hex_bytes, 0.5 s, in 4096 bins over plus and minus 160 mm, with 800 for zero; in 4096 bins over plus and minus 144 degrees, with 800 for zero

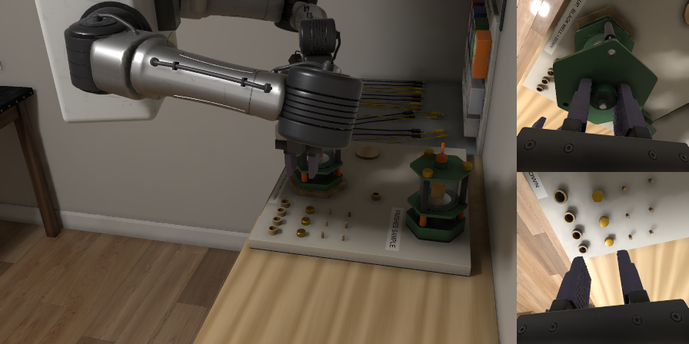R 58 564 1030, 0 100 0, 94 0 -34, 34. L 104 516 1199, 0 100 0, 97 0 25, 28. Base. Camera 728, -3 48 88, 100 6 0

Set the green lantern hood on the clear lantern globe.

800800800800800800A2780980788F8017FD812FFF800800800
